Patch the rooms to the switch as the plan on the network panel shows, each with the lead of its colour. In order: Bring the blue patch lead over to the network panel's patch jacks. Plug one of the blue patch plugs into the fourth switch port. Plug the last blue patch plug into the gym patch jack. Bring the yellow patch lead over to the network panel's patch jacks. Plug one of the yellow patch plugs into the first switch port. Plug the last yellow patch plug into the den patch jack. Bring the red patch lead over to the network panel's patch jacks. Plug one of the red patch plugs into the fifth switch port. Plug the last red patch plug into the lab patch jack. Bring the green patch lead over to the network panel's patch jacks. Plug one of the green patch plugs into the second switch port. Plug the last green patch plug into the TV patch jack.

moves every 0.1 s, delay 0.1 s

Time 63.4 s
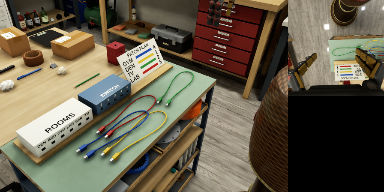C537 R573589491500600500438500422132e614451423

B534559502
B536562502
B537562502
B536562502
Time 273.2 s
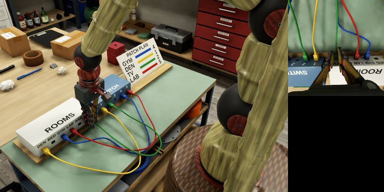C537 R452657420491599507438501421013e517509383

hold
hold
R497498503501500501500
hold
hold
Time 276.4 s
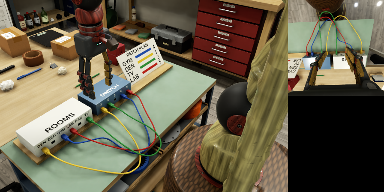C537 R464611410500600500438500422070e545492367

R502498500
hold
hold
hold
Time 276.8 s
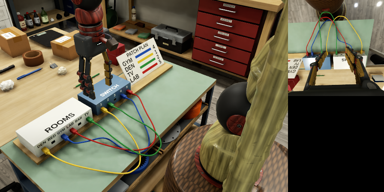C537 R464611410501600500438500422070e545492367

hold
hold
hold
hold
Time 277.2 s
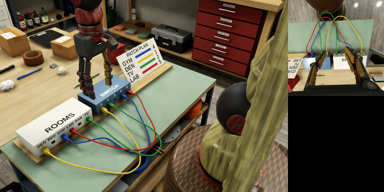C537 R464611410501600500438500422070e545492368

hold
hold
hold
hold
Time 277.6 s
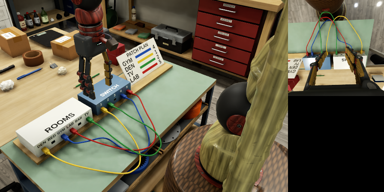C537 R464611410501600500438500422070e545492367

done
